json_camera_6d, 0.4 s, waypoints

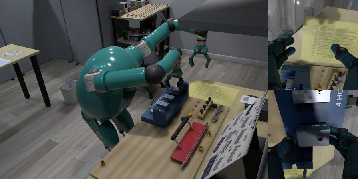R 250 -6 1461, 7 85 52, -84 -23 50, 56, tips 0 -37 145, 12 36 146, -12 36 147. L 433 -161 1575, 7 86 51, 87 19 -45, 75, tips 0 46 145, 12 -46 146, -12 -46 146. Base. Camera 852, -7 -85 -52
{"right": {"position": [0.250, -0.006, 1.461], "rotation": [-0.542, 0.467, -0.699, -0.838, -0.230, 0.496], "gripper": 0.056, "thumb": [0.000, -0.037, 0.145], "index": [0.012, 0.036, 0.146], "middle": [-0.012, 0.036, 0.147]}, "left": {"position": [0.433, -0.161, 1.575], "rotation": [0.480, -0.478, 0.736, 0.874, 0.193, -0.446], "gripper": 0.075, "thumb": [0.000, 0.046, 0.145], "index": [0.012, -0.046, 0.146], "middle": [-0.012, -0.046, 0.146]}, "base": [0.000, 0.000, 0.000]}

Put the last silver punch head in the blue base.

{"right": {"position": [0.250, -0.001, 1.465], "rotation": [-0.542, 0.467, -0.698, -0.837, -0.230, 0.496], "gripper": 0.041, "thumb": [0.000, -0.012, 0.138], "index": [0.012, 0.016, 0.142], "middle": [-0.012, 0.016, 0.142]}, "left": {"position": [0.433, -0.161, 1.574], "rotation": [0.481, -0.478, 0.735, 0.874, 0.193, -0.446], "gripper": 0.075, "thumb": [0.000, 0.046, 0.145], "index": [0.012, -0.046, 0.146], "middle": [-0.012, -0.046, 0.146]}, "base": [0.000, 0.000, 0.000]}
